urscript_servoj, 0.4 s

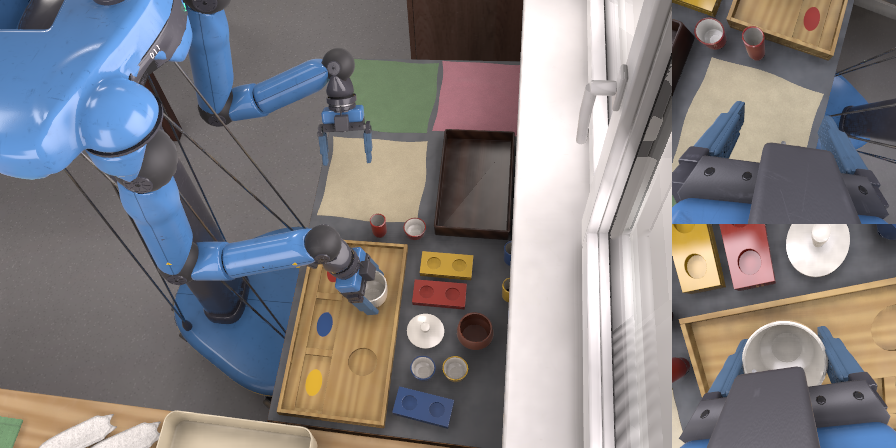R joints -7 -15 120 -3 -83 8, 416 -183 53, 37 0 -93, -1 -100 0, 81. L joints 11 -19 131 38 -110 -80, 319 131 125, 7 -57 -82, -99 -12 0, 94. Torso joints 641. Base. Camera 649 -856 1479, -20 50 -84, 98 16 -14
servoj([-0.1290, -0.2663, 2.0948, -0.0473, -1.4567, 0.1354]) # right
rq_move(36) # right
servoj([0.1884, -0.3245, 2.2896, 0.6601, -1.9280, -1.3906]) # left
rq_move(0) # left
set_torso([0.641])
set_base([0.000, 0.000, 0.0000])

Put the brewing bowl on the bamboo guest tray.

servoj([-0.1282, -0.2562, 2.0642, -0.0461, -1.4623, 0.1346]) # right
rq_move(43) # right
set_base([0.000, 0.000, 0.0001])
